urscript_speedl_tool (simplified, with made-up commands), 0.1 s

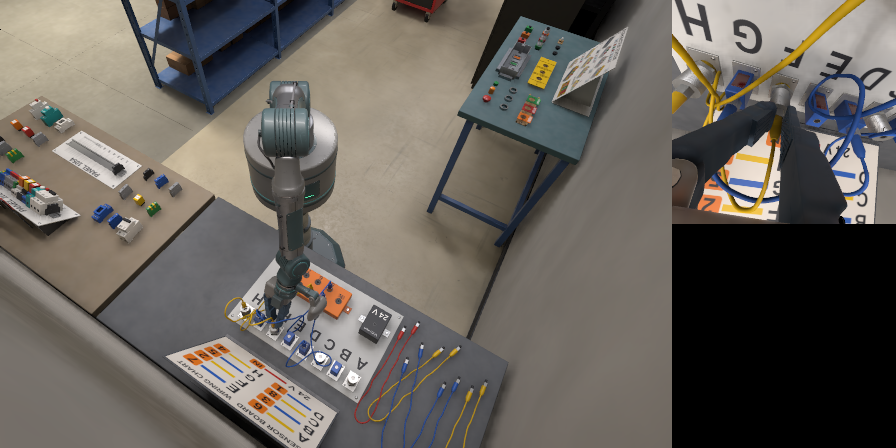R -120 1177 398, -20 89 -41, 85 -4 -52, 12. Base. Camera 1254, 4 84 55, 100 -5 0

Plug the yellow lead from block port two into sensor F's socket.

speedl(in_tool([0.000, 0.000, 0.000, 0.00, 0.00, 0.00]), a=5)
rq_move(255)
set_base([0.000, 0.000, 0.00])
